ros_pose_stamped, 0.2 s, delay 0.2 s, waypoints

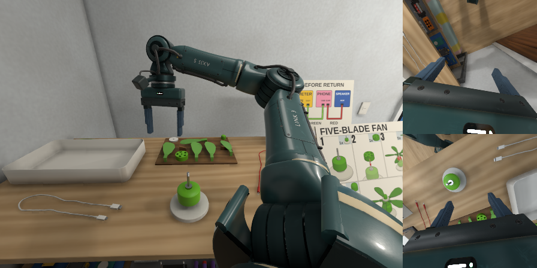R 413 -365 247, -3 11 -99, 91 42 2, 80. L 486 191 287, 0 0 -100, 0 100 0, 110. Base. Head -55 24. Camera 82 -76 427, 52 -75 -41, -82 -57 0
right_pose: {position: {x: 0.4126, y: -0.3651, z: 0.2471}, orientation: {x: -0.535, y: -0.843, z: -0.038, w: 0.043}}
right_gripper: {position: 0.0800}
left_pose: {position: {x: 0.4856, y: 0.1910, z: 0.2869}, orientation: {x: 0.000, y: 1.000, z: 0.000, w: 0.001}}
left_gripper: {position: 0.1100}
base: {forward: 0.0000, left: 0.0000, turn_left: 0.000}
head: {pan: -0.965, tilt: 0.424}

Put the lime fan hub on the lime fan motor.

right_pose: {position: {x: 0.4429, y: -0.4130, z: 0.2205}, orientation: {x: -0.655, y: -0.752, z: -0.053, w: 0.046}}
left_pose: {position: {x: 0.4854, y: 0.1913, z: 0.2869}, orientation: {x: 0.000, y: 1.000, z: 0.000, w: 0.000}}
base: {forward: 0.0000, left: 0.0002, turn_left: 0.000}
head: {pan: -0.963, tilt: 0.424}
